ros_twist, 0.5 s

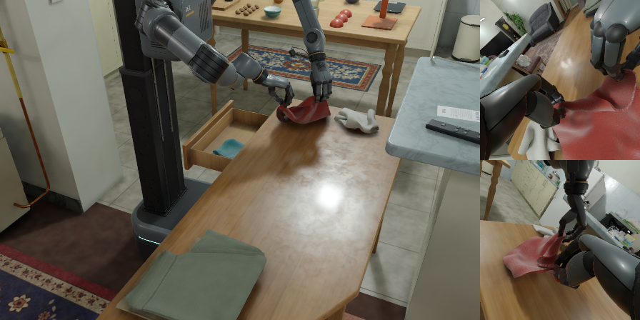R 442 49 857, 19 10 -98, 87 45 22, 1, tips 18 43 121, 25 60 125, 6 60 125, -13 53 121. L 556 132 858, 0 1 -100, -62 78 1, 2, tips 17 -42 121, 25 -61 125, 6 -60 125, -13 -54 121. Base. Camera 883 -1440 1657, -32 76 -57, 93 38 -1

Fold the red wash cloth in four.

right_twist: {linear: {x: 0.021, y: -0.124, z: 0.053}, angular: {x: -0.03, y: 0.04, z: -0.03}}
right_gripper: {position: 0.000}
right_thumb: {thumb_x: 0.000, thumb_y: 0.000, thumb_z: 0.000}
right_index: {index_x: 0.000, index_y: 0.000, index_z: 0.000}
right_middle: {middle_x: 0.000, middle_y: 0.000, middle_z: 0.000}
right_ring: {ring_x: 0.000, ring_y: 0.000, ring_z: 0.000}
left_twist: {linear: {x: -0.016, y: -0.054, z: 0.052}, angular: {x: -0.05, y: -0.04, z: 0.23}}
left_gripper: {position: 0.000}
left_thumb: {thumb_x: 0.000, thumb_y: 0.000, thumb_z: 0.000}
left_index: {index_x: 0.000, index_y: 0.000, index_z: 0.000}
left_middle: {middle_x: 0.000, middle_y: 0.000, middle_z: 0.000}
left_ring: {ring_x: 0.000, ring_y: 0.000, ring_z: 0.000}
cmd_vel: {linear: {x: 0.000, y: 0.000}, angular: {z: 0.000}}
